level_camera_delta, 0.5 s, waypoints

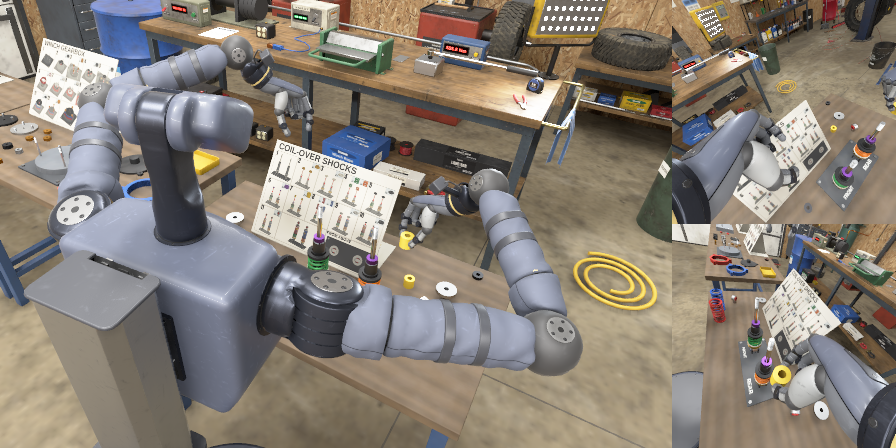R 194 633 814, -35 93 -15, -38 0 92, 14, tips 15 27 124, 15 67 125, 6 45 62, -10 43 56, -22 42 51. L -66 505 1065, 24 92 -32, -80 1 -60, 28, tips 15 -17 124, 15 -77 125, 6 -43 74, -10 -40 66, -21 -39 59. Base. Camera 1687, 3 60 80, 100 -5 0

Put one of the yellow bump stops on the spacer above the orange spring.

R438469545500500499486t501512497i502488497m500500500r500499500l500500500 L500500500500500500501t500500500i500500500m500499499r500500500l500500500 B500500500
